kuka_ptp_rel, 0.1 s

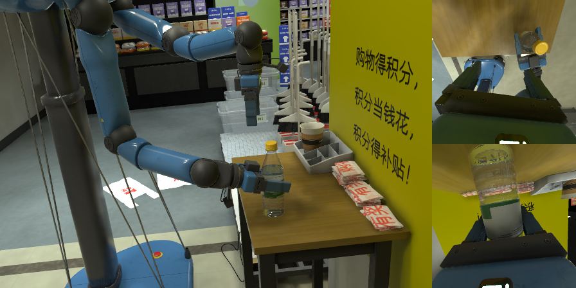R joints 39 -2 89 69 -52 -78, 553 -387 95, 93 19 -31, -20 98 0, 65. L joints -51 67 34 0 -101 -142, 499 -302 268, 0 0 -100, -23 -97 0, 94. Torso joints 665. Camera 359 -1382 596, 2 94 -35, 99 -6 -9

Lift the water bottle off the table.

R: PTP_REL {A1 0.08, A2 -0.25, A3 1.23, A4 -0.65, A5 -0.42, A6 1.05}
R: GRIP(61.2)
L: PTP_REL {A1 0.00, A2 -0.37, A3 0.85, A4 0.00, A5 -0.43, A6 0.00}
